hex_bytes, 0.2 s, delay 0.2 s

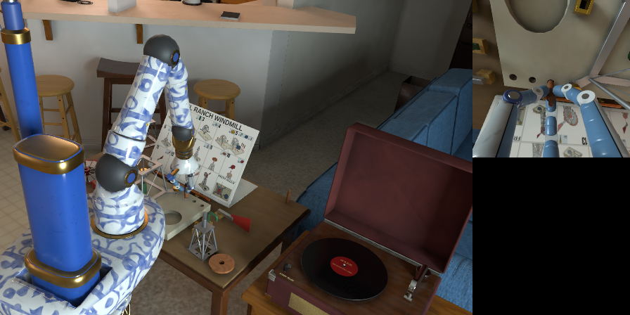R -105 930 1342, 5 99 12, -55 -8 83, 9, tips 0 -13 145, 10 6 146, -11 6 146. Base. Camera 1009, 4 51 86, 100 -8 0

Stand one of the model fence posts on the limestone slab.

7EF80A80B83086A802FFF800800800800800800800800800800800800
